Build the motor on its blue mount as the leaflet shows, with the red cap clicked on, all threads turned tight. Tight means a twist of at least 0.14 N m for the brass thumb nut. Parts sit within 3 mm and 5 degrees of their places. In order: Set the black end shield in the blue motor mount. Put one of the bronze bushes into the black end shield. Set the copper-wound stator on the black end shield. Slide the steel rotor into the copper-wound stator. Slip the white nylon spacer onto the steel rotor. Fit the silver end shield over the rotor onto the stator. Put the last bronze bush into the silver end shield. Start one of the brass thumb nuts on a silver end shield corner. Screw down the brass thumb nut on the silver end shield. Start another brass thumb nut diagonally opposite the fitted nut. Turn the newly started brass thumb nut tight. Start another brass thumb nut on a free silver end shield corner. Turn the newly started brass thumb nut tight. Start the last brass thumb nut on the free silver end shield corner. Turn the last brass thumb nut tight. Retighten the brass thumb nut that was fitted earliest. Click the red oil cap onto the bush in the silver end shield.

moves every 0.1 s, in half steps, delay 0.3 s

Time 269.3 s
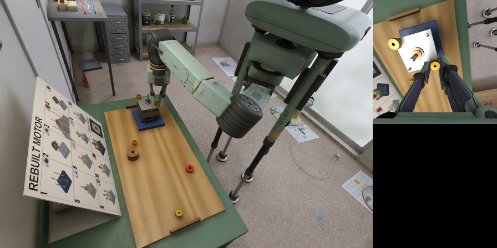C545 R487628410500600500600500507018e548583345

R500498500500572500500
R500498500500572500500
R500498500500572500500e500500500
R500500500500572500500e506484501
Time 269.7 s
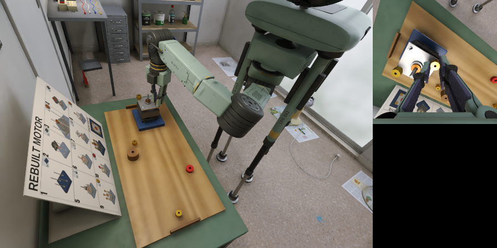C545 R487628410500600500581500442018e548583345

R500500500500570500500
R500500500500572500500e497508499
R498500501500572500500e504492499
R498500501500572500500
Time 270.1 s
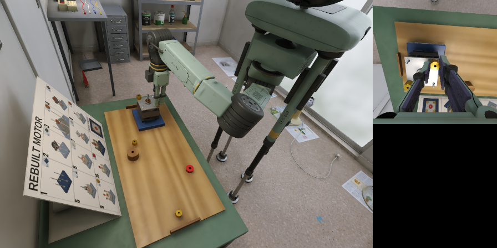C545 R487628410500600500548500412019e548583345

R498500501500572500500e497506499
R498500501500566500500
R498500501501544502500
hold
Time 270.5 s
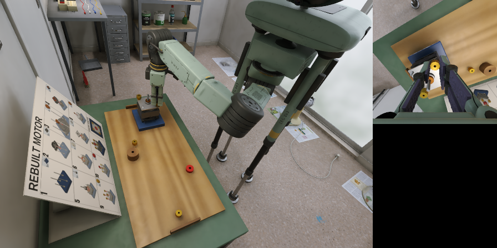C545 R487628410500600500498500400019e548583345

hold
hold
R499500498498500501510
R499500498498500501508
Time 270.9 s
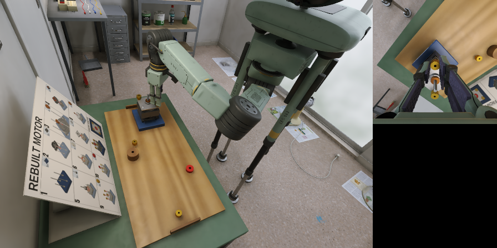C545 R487628410500600501467500406018e547585345

hold
hold
hold
hold
R497476495500474500509
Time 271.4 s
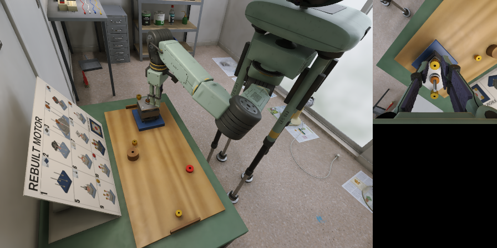C545 R487628410500600500466500406026e547585345

R493458486502446499500
R483470463502422499500
R473498444500406500500
R468514437500400500500
R468518437500398500500
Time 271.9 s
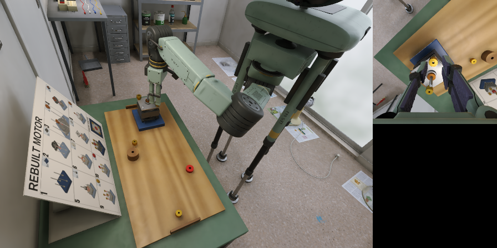C545 R486623409500600500484500401034e548581346

R467520435500396500500
R467522435498396501500
R468526437498396501500
R472532442500398500500
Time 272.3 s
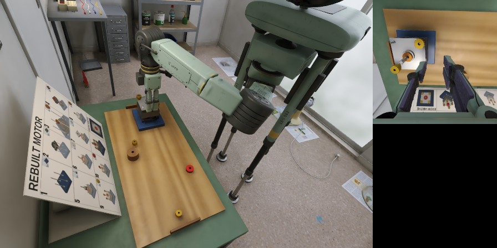C545 R480624396500600500552500415035e553577344

R473542448500400500500
R478550455498400501500
R481560464498396501500
R488566474498398501500
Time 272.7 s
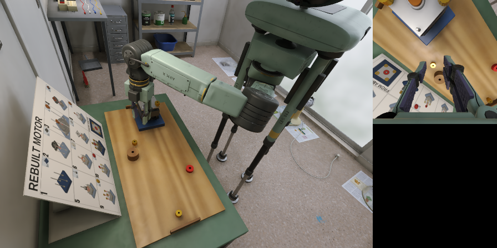C545 R474629385500600500594500466035e555576344

R493562486498410501500e497504499
R496550493499428503500e498500501
R499528498501458502500
hold
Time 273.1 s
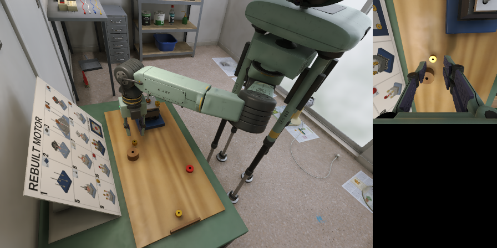C545 R470643375501600500588499547035e554577344

R500500500500498500500
hold
R500502500
R500514500
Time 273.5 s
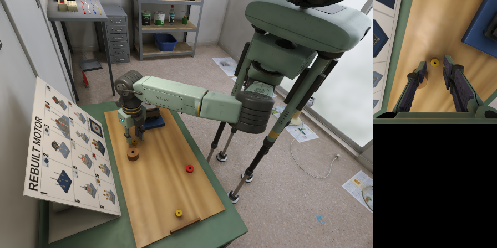C545 R469650374500600500567500574035e554577344

R501526502500500500492
R499524503
R500514500
R500504500
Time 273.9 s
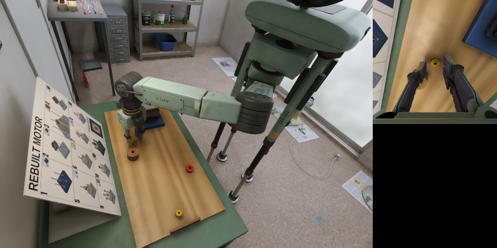C545 R469651374500600500567500574035e553578344

hold
hold
R500500500500500500484
hold
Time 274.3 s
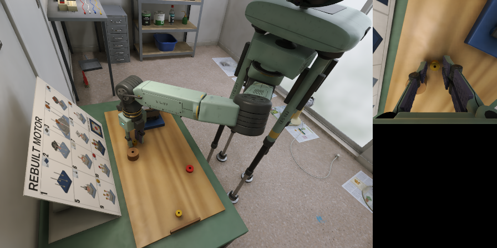C545 R469654375500600500567500574028e553579344

hold
hold
hold
hold
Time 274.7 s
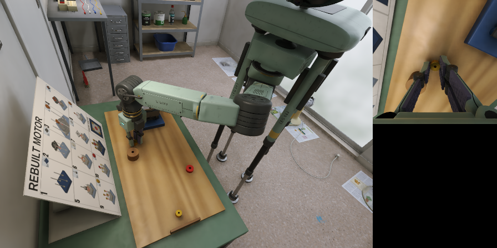C545 R469654375500600500567500574019e553579344

R500476500500482500504
R501448504500460500500e507482503
R503420512500436500500e506488501
R504410521500420500500e501494502
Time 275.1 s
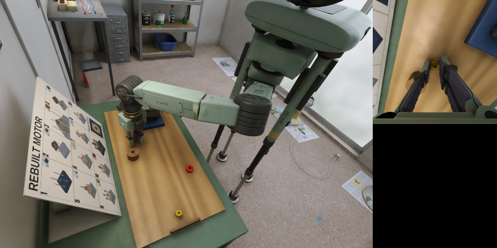C545 R469654375500600500566500575019e553579344

R509408535500410500500e496494505
R511412550500406500500e492478513
R516422564499406498500e485476517
R519432576501408497500e484470523
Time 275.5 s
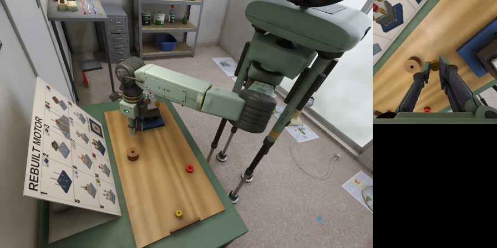C545 R470637378499600500523500597019e554576344

R520448585502408499500e479478523
R520456592500406500500e474488522
R521464594500408500500e469488525
R522466596502406499500e465490527
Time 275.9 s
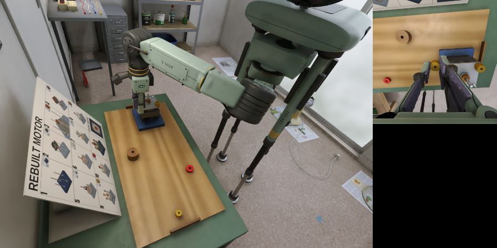C545 R473623390500600500464500593019e552571347

R523470597502404499500e463488531
R522482591502408499500e465492530
R516520564500414500500e478492521
R509556535500420500500e486512504
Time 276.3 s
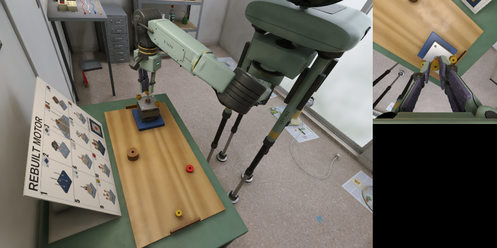C545 R477614410500600499413500550019e546568353

R503562512503438501500e489532490
R499546503503458501500e492528491
R500524500500478500500e498514494
R500510500
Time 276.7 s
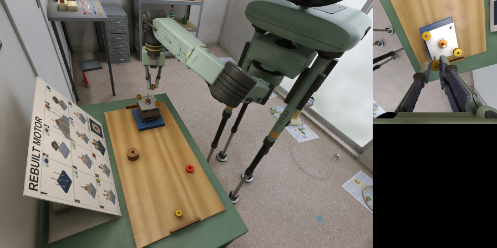C545 R481617424500600499401500488019e540568357

hold
hold
hold
hold
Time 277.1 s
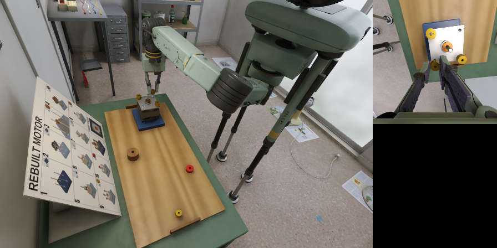C545 R481624424500600500405500469019e539571356

R501502502
R501506502
R501510502
R500512500
R500512500
R500512500
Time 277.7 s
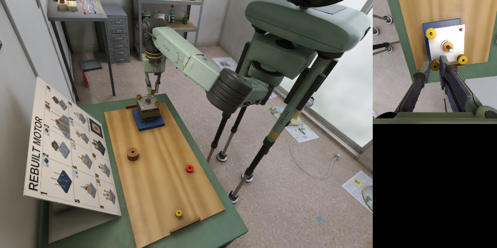C545 R481625424500600500405500470019e539572356

R500510500
R500506500
R500502500
hold
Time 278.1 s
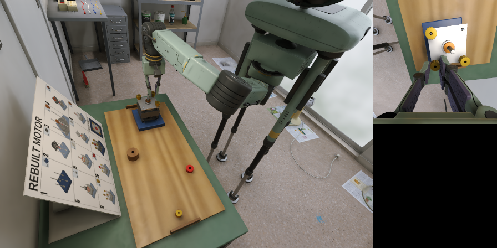C545 R481627424500600499405500470019e539573356

hold
R500502500501524502500
R500502500500552500500
R500502500500582500500
R500502500500602500500
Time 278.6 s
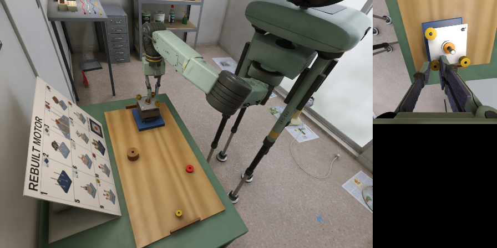C545 R481628424500600500404500471019e539573356

R500502500500614500500e484544494
R500502500500616500500
R500502500500616500500
R498502501500616500500e499508498
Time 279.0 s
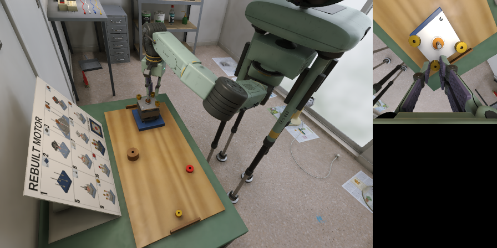C545 R481628424499600500405500532019e537577355

R498502501499616498500
R498502501500616500500e500500500
R498502501500618500500e502498499
R498502501500614500500
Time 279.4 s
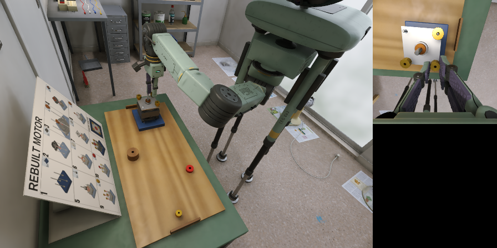C545 R481628424499600500460500592019e535583354

R499502503500616500500e501496502
R499502503500616500500
R499502503500616500500e497508499
R499502503499614498500e500496500
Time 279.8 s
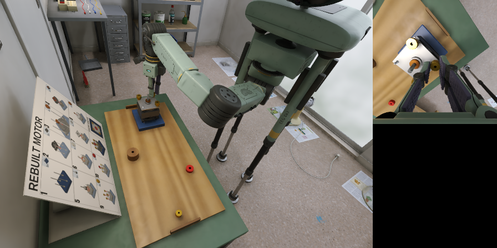C545 R481628424499600500533501595019e535584354

R501502502499616498500
R501502502500616500500e503492501
R501502502502618499500e503494501
R501502502500616500500e498502501
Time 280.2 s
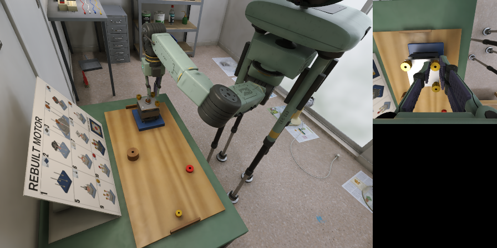C545 R480628424499600500592501539019e535584354

R501502502500614500500e500500500
R501502502499616498500
R501502502499614498500e498500501
R501502502500616500500e501494502
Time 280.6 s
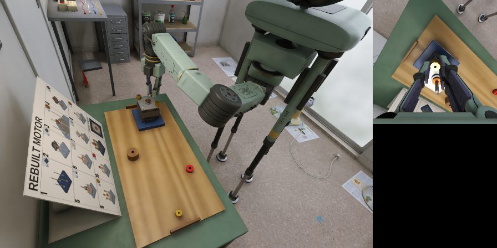C545 R480628424499600500586501448019e535583354

R501502502500616500500
R501502502500616500500e500500500
R500502500500614500500e500500500
R500502500500608500500
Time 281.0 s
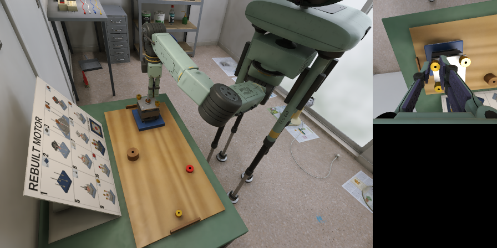C545 R480628424499600500519500402019e535583354

R500502500500570500500
hold
R500500500500504500500
hold
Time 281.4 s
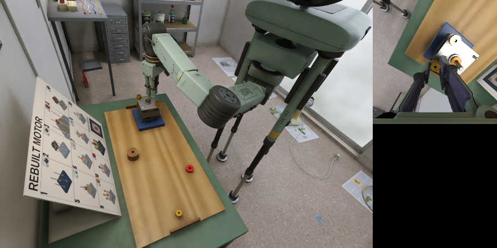C545 R481628424500600500444500417019e535585354

hold
R500500500500474500510
R500498500500446500507
R500498500500416500500
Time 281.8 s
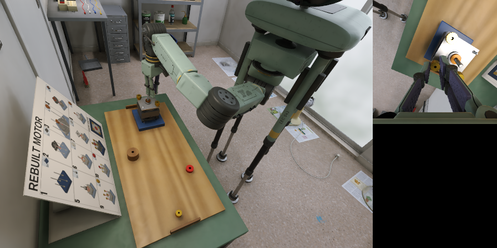C545 R481628424500600500440500420018e534586354

R500498500500392500500
R500498500500382500500
R500498500502376499500e516454506
R499498498502378499500
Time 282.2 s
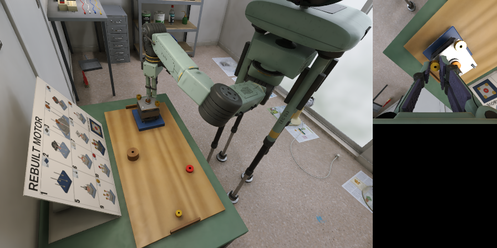C545 R481628424499600500481500402019e535583354

R499498498500374500500e507484503
R500500500500376500500e501498502
R500502500500380500500e497508499
R500500500500378500500e500498500
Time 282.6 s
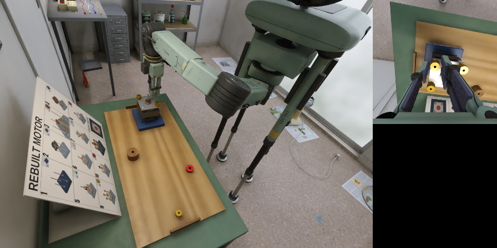C545 R480627424500600500566500425026e538574355

R500500500500378500500e499504498
R499500498500378500500e502498499
R500500500500376500500e499506498
R500498500500378500500e502498499
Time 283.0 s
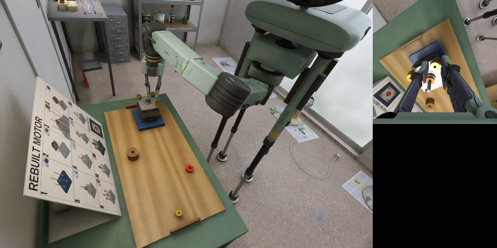C545 R480628424500600500600500493026e538574355

R500500500500378500500e499506498
R500500500500376500500
R500502500500376500500e500500500
R502500499500376500500e503496501
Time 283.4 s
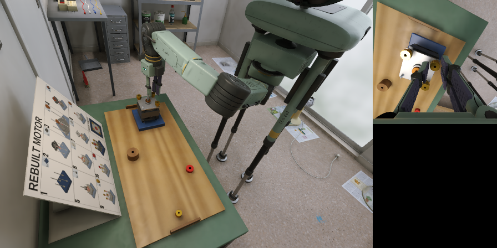C545 R480627424500600500560500580026e538574355

R500500500500378500500e499506498
R500500500500376500500e501496502
R500500500500376500500e497504499
R502500499500378500500e501496502
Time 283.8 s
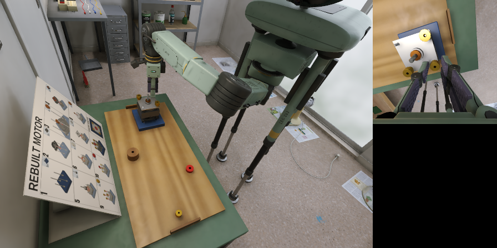C545 R481628424500600500474500597026e539574355

R501500502500376500500e497504499
R501500502500376500500e501496502
R500500500500386500500
R500500500500426500500
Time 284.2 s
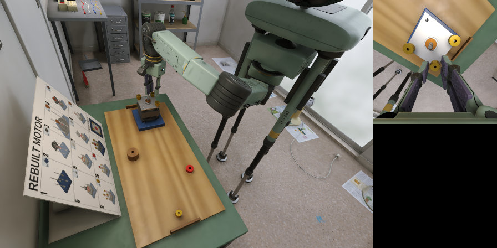C545 R481628424500600500408500539026e539573355

hold
R500500500500496500500
hold
hold
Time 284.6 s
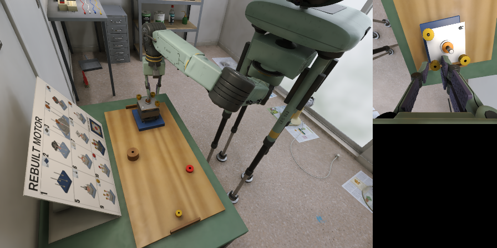C545 R481627424500600500403500475026e540570356

R500500500500526500486
R500500500500554500500
R500500500500584500500e487536492
R500500500500608500500
R499500498500618500500
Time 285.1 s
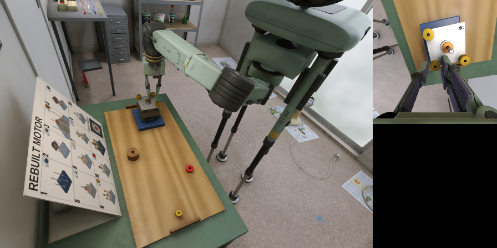C545 R481628424500600500402500481026e540571356

R500500500500620500500
R500500500500624500500e483540499
R500500500500624500504e490524499
R500500500500620500500e498502501
